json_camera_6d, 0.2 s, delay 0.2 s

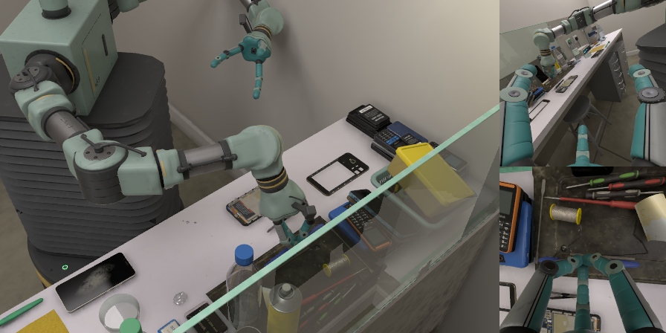R 97 153 1063, 33 80 50, -93 35 6, 1, tips 0 -7 146, 7 2 147, -9 6 146. L -16 -256 1374, -30 72 -63, -95 -27 14, 142, tips 0 82 147, 71 -41 147, -71 -41 147. Camera 905, 1 -71 -70
{"right": {"position": [0.097, 0.153, 1.063], "rotation": [0.125, 0.493, -0.861, -0.935, 0.349, 0.065], "gripper": 0.001, "thumb": [0.000, -0.007, 0.146], "index": [0.007, 0.002, 0.147], "middle": [-0.009, 0.006, 0.146]}, "left": {"position": [-0.016, -0.256, 1.374], "rotation": [0.065, -0.643, -0.763, -0.953, -0.267, 0.144], "gripper": 0.142, "thumb": [0.000, 0.082, 0.147], "index": [0.071, -0.041, 0.147], "middle": [-0.071, -0.041, 0.147]}}

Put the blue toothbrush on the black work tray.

{"right": {"position": [0.118, 0.185, 1.061], "rotation": [0.116, 0.489, -0.864, -0.932, 0.353, 0.075], "gripper": 0.000, "thumb": [0.000, -0.002, 0.144], "index": [-0.001, 0.000, 0.142], "middle": [-0.004, 0.002, 0.143]}, "left": {"position": [-0.016, -0.256, 1.374], "rotation": [0.064, -0.644, -0.763, -0.953, -0.267, 0.145], "gripper": 0.142, "thumb": [0.000, 0.082, 0.147], "index": [0.071, -0.041, 0.147], "middle": [-0.071, -0.041, 0.147]}}
